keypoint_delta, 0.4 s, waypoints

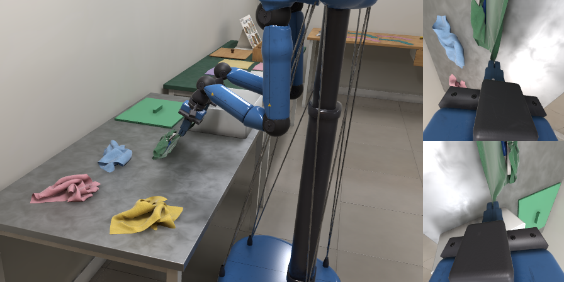R -21 674 1943, -39 91 12, -88 -41 26, 2. L -89 674 1710, -39 91 12, 87 41 -26, 2. Base. Camera 1612, 2 38 92, 100 -4 0

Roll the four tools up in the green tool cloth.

R526528493513504495519510493 L525528493514504497521510494 B500500500
